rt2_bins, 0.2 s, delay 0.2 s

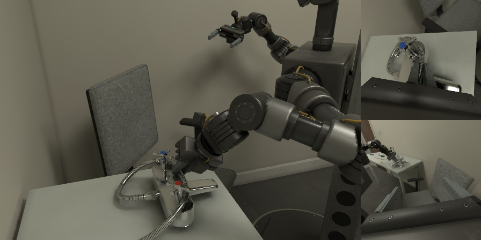R 509 -176 280, 11 97 -23, 97 -5 24, 110. L 270 572 69, 67 -6 -74, -58 -67 -47, 12. Base. Camera -122 1162 520, 50 -77 -40, -84 -54 -3

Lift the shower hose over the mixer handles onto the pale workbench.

0 128 128 128 128 128 128 0 112 129 136 132 133 145 255 128 128 128
